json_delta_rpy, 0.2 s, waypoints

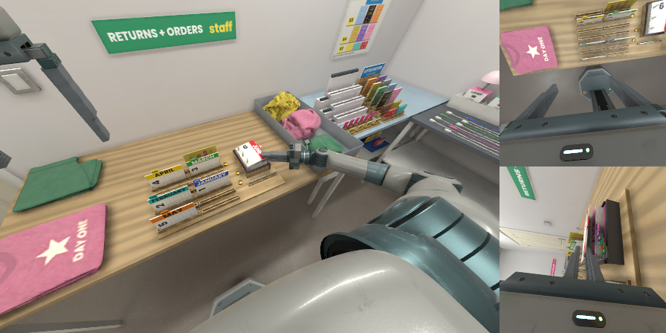R 591 -357 902, 62 77 -15, -5 -15 -99, 15. L 462 153 1279, 0 0 -100, 0 -100 0, 128. Base. Camera 125 -38 1463, 59 -31 -75, -46 -89 0

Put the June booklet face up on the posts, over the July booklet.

{"right": {"position": {"x": -35.8, "y": -1.4, "z": 10.9}, "rotation": {"roll": -1.9, "pitch": -1.8, "yaw": 2.3}, "grip": 0.13}, "left": {"position": {"x": -0.5, "y": 0.2, "z": 0.2}, "rotation": {"roll": 0.0, "pitch": -0.1, "yaw": 0.0}}}
